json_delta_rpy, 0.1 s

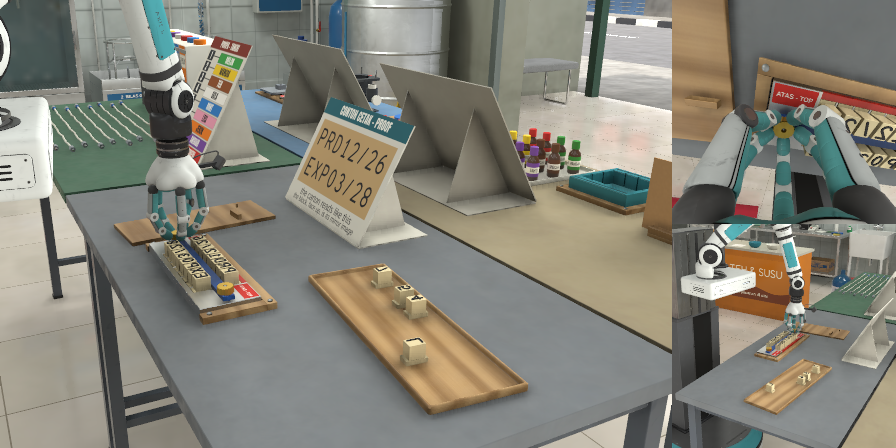R 367 287 46, 0 0 -100, -55 -83 0, 24, tips 0 -19 147, 18 -6 146, 12 17 147, -13 16 148, -19 -6 147. Base. Camera 197 -1053 530, 33 88 -34, 94 -34 0

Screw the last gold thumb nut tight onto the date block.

{"arm": {"position": {"x": 0.2, "y": 0.0, "z": 1.3}, "rotation": {"roll": 0.0, "pitch": 0.0, "yaw": 8.9}, "ring": {"ring_x": -1.3, "ring_y": 0.1, "ring_z": 0.1}}}
